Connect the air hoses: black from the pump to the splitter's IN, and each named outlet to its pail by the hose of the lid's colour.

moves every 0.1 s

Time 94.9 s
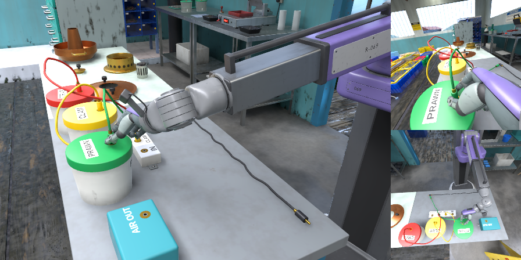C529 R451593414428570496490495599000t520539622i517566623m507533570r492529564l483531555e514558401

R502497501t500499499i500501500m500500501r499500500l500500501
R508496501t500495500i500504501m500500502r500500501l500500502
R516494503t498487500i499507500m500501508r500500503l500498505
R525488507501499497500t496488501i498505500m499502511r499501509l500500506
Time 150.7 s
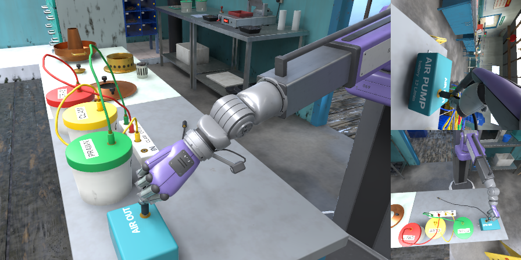C529 R477600369435570529459500409000t516540621i517557621m507532576r492528567l484530559e539558395

Rm500499496
hold
Rm500500497r500500497l500501499
hold
R500500501
R500501501m500501498r500501498
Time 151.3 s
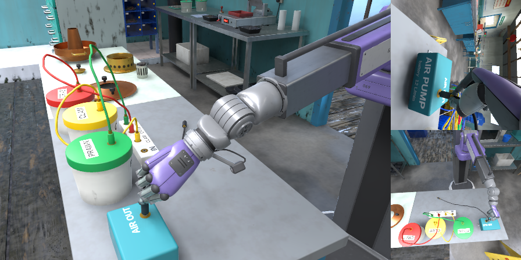C529 R477600369435570529459500409000t515540621i517557621m507532571r492528564l483531556e539558395

R500502501
R500504501
R500505500
R500506500500500499500
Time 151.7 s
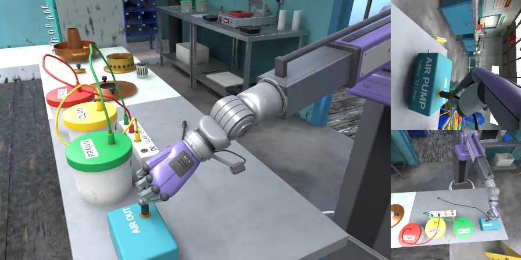C529 R477601369435570529459500409000t515540621i517557621m507533570r492529564l483531556e539559395

R499506501
hold
hold
hold
R499506502
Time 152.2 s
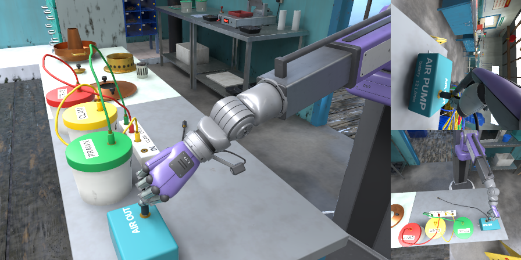C529 R477601369435570529459500409000t514540621i516557621m507533570r492529564l483531556e538559395

R499508502
R499510502
R499512502
R499513502
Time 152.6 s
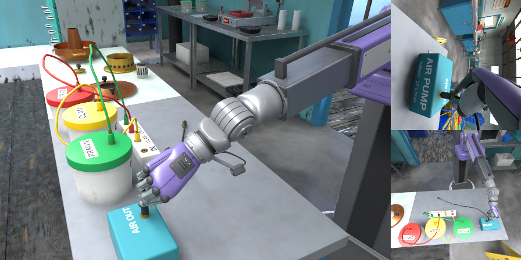C529 R477602369435570529459499409000t512540620i516558621m507533570r492529564l483531556e539560395

R499514503
hold
hold
hold
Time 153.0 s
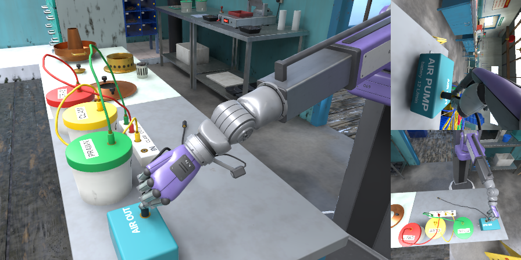C529 R477603369435570528459499409000t512541620i516558621m507533570r492529564l483531556e539561395

R499507502
R499504502t507522489i505475489m500500503r499500502l500500502
R500501501t504504497i501492498m500501510r499499506l500500508
R500499501t503489501i499508501m500502510r499502508l500500512
